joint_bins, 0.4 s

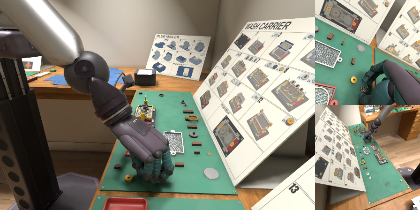R joints 55 74 36 81 90 -8 -140, 609 -262 903, 0 1 -100, 100 -9 0, 25, tips 15 27 125, 24 66 125, 7 67 125, -10 40 66, -21 39 59. Torso joints 855. Base. Camera 690 -547 1186, -21 89 -39, 97 24 3

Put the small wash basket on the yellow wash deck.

128 128 128 128 128 128 128 0 128 132 128 128 124 128 128 124 128 128 128 128 128 128 128 128 128 128 128
